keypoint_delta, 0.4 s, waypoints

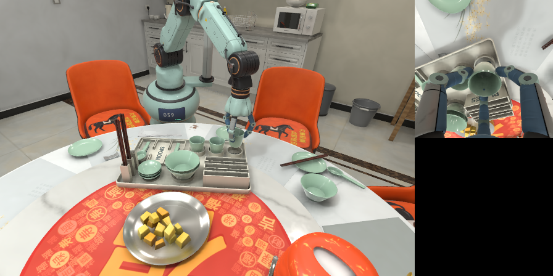R 112 437 716, 0 100 0, 58 0 -81, 48, tips 0 -31 146, 28 16 146, -28 16 146. Base. Camera 569, 1 54 84, 100 -2 0

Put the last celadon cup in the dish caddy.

R501502496509501487493500511t500511497i487492496m514492496 B500500500
